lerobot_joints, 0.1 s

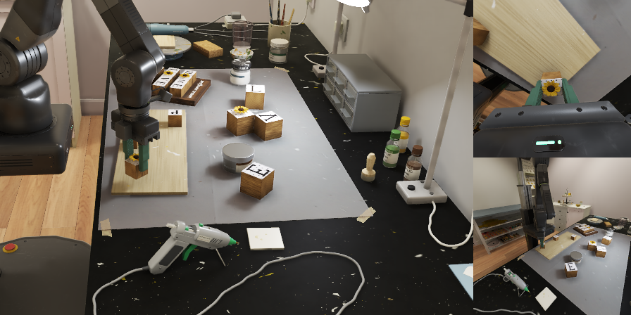R joints 30 35 110 0 34 108, 349 -240 65, 0 0 -100, 67 -74 0, 37. Torso joints 416. Base. Camera 371 -1443 764, 15 86 -49, 99 -15 5
{"j1.pos": 29.7, "j2.pos": 35.4, "j3.pos": 110.4, "j4.pos": 0.0, "j5.pos": 34.4, "j6.pos": 108.0, "grip.pos": 34, "t1.pos": 415.6, "forward.pos": 0.0, "left.pos": 0.0, "turn_left.pos": 0.0}

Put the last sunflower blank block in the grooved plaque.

{"j1.pos": 29.1, "j2.pos": 30.6, "j3.pos": 109.7, "j4.pos": 0.0, "j5.pos": 40.0, "j6.pos": 108.6, "grip.pos": 25, "t1.pos": 415.6, "forward.pos": -0.2, "left.pos": 0.2, "turn_left.pos": 0.0}
